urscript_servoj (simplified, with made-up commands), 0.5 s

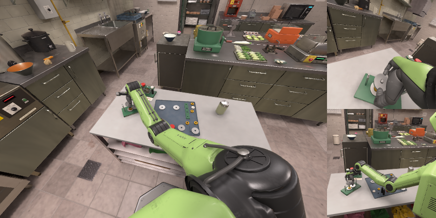R joints 46 -6 62 -73 17, 711 -77 73, -4 24 -97, 99 -16 -7, 26, tips 16 19 107, 16 75 108, 6 45 63, -10 43 56. Torso joints 578. Head -28 49. Camera 119 -37 633, 58 -31 -75, -48 -88 0
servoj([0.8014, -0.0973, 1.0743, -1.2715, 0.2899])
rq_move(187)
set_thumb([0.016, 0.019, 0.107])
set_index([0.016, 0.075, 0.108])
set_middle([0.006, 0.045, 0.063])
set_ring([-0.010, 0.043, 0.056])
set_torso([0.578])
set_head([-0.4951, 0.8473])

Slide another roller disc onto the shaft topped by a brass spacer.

servoj([0.7960, -0.0969, 1.0618, -1.2530, 0.2888])
rq_move(184)
set_thumb([0.016, 0.018, 0.107])
set_index([0.016, 0.076, 0.108])
set_middle([0.006, 0.045, 0.062])
